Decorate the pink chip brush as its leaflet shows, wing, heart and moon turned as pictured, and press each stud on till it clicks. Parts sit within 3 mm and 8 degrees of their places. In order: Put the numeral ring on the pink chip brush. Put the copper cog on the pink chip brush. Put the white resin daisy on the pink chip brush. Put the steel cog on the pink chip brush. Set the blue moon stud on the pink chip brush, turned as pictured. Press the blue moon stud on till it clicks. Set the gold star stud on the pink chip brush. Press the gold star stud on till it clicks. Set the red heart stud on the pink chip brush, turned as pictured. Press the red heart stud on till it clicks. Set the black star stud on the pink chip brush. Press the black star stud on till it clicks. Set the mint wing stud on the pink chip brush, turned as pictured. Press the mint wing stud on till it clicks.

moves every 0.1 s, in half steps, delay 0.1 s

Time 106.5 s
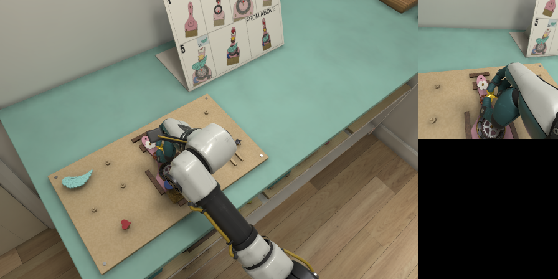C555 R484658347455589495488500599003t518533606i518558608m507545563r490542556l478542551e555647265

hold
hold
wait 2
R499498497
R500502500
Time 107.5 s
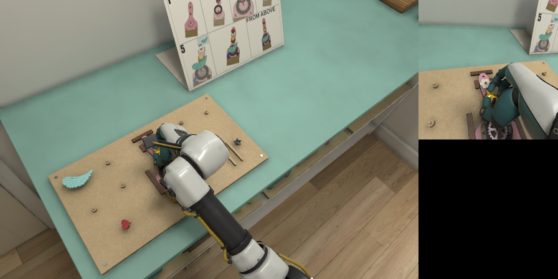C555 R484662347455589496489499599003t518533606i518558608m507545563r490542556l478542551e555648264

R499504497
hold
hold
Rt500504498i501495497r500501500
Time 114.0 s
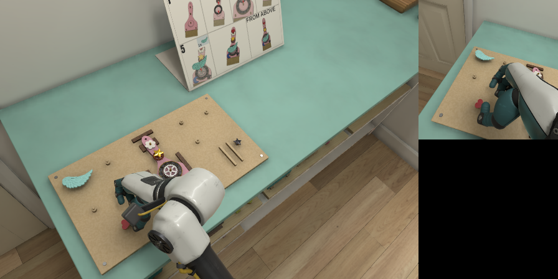C555 R472656303465589472440502580019t517523606i517571608m507543574r490540565l478539560e547654243

R498508492500498500500
hold
hold
R499496497
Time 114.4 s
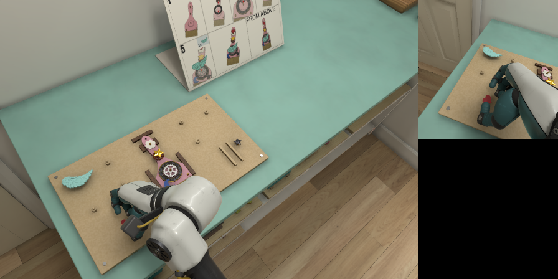C555 R472658302466589471438502579019t517523606i517571608m507543574r490540566l478539560e547654242

R499498497
R499508497502498501500
R500518496502496504500
R500524496
R499522497
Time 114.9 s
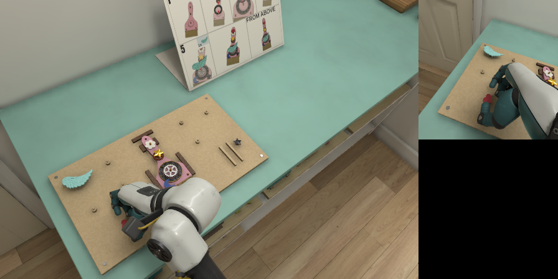C555 R472660302465589472437500578019t517523606i517571608m507543574r490540566l478539560e549655242

R499512497
hold
hold
Rt501505500i501495500
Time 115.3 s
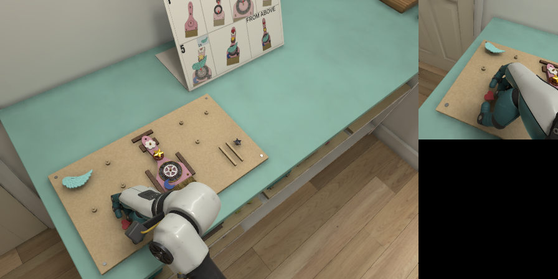C555 R472663301465589472437500578019t517523606i517571608m507543574r490540566l478539560e550656241

hold
Rt500504500i500495500
Rt500502500i501495500
Ri501495500
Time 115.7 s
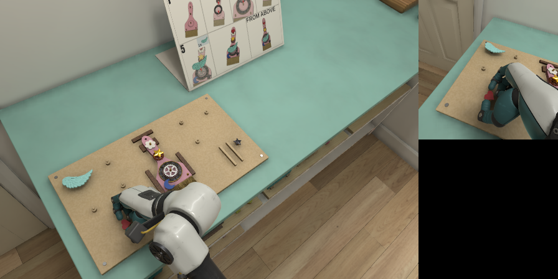C555 R472663301465589472437500578011t518528606i517565608m507543574r490540566l478539560e550656241

Rt500502500i501495500
Rt500503500i500495500
R501498498t500504500i499500500
Rt500502500i500499499
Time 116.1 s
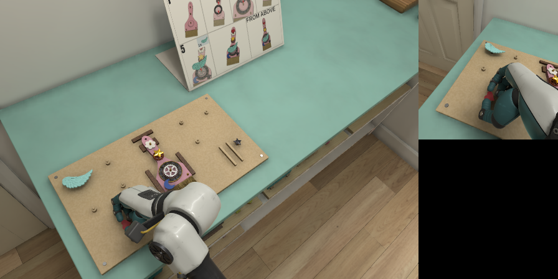C555 R472663302464589472437500578008t517530607i518562609m507543574r490540566l478539560e550656241

Rt500502498i501496497r500500499l500500499
Rt500504497i501492496m500500497r500500497l501500497
Rt501506497i502490496
Rm500500497r500500497
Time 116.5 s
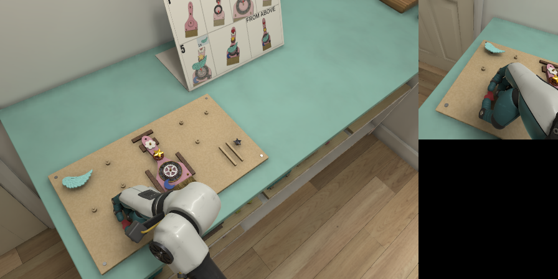C555 R472663302465589471437500578007t518531607i518562608m507543572r490540564l479539558e550656241

Rt500507497i502491496m500500497r500500497l501500497
Rm500500497
Rt500507496m500500497r500500497
Rm500500497r500501497l500500498
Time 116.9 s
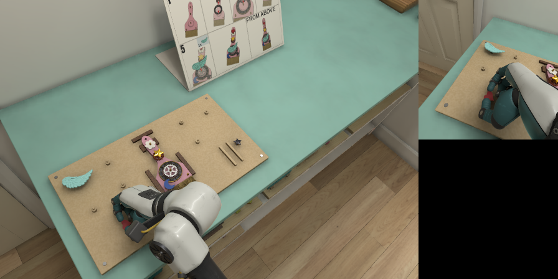C555 R472663302465589472437500578007t518531607i519562608m507543568r490540560l479539555e550656241

hold
R499488497m500500497r500501497l500501498
R499472497
R501454510500508500500
R505444527500520500500m500501498r500501499l500501499
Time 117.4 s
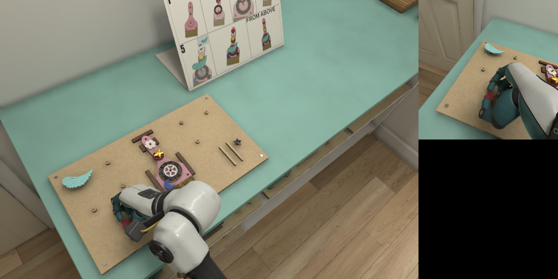C555 R472662302465589471437500578007t518531607i519562608m507543565r490541557l479540553e549656241

R507450545500530500500
R507464552500536500500
R508478555501540498500r499501499l500501499
R508484555501540498500
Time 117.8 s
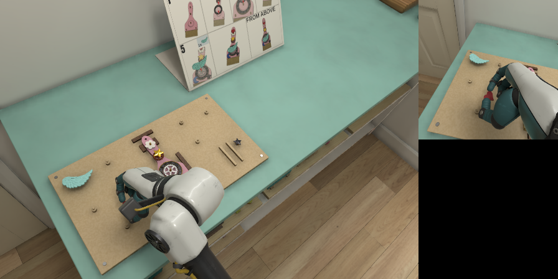C555 R473652312459589479455500590007t518531607i519562608m507544563r490542557l478541552e545652246

R508488555502540501500
R509492553502540501500
R509494553501540498500
R508494555501540498500
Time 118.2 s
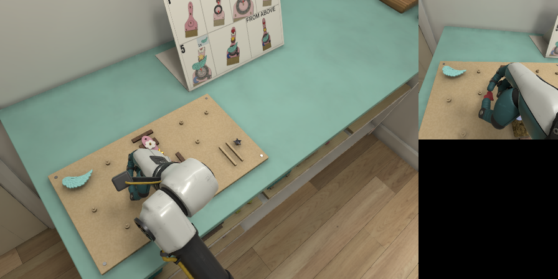C555 R475651324455589492482500598007t518531607i519562608m507544563r490542556l478542551e542650250

R508496555500540500500
R508498555502540501500
R509498553503540499500
R509500553501540498500
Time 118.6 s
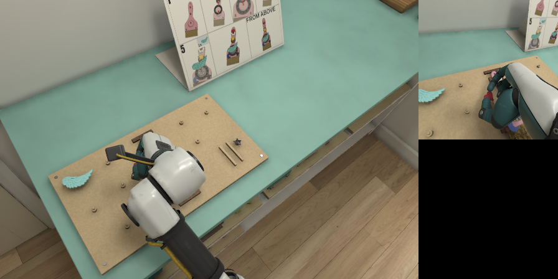C555 R476651336455589504510500599007t518531607i519562608m507544563r490542556l478542551e539646254

R509502553500540500500
R509506553500540500500
R508508550501540498500
R508512548503538499500
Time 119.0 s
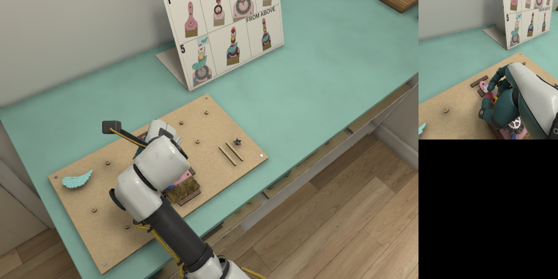C555 R478652348458589516537501593007t518531607i519562608m507544563r490542556l478542551e535641259

R504520538502530501500
R504528524500518500500
R504522509500510500500
R502510501
